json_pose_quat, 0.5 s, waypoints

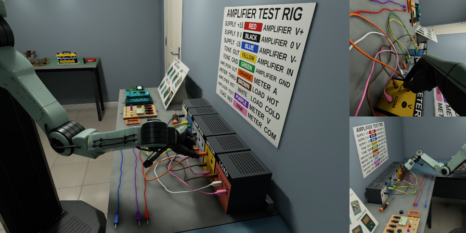R 693 280 98, 58 45 -68, -61 79 0, 0, tips 20 53 148, 23 65 149, 8 54 76, -14 52 68. Base. Camera 945 -333 576, -44 78 -44, 87 49 1
{"arm": {"position": [0.693, 0.280, 0.098], "rotation": [0.376, -0.296, 0.869, 0.130], "gripper": 0.000, "thumb": [0.020, 0.053, 0.148], "index": [0.023, 0.065, 0.149], "middle": [0.008, 0.054, 0.076], "ring": [-0.014, 0.052, 0.068]}, "base": [0.000, 0.000, 0.000]}

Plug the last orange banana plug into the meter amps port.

{"arm": {"position": [0.709, 0.290, 0.097], "rotation": [0.385, -0.289, 0.867, 0.129], "thumb": [0.026, 0.095, 0.124], "index": [0.031, 0.028, 0.127], "middle": [0.008, 0.053, 0.076], "ring": [-0.014, 0.051, 0.068]}}
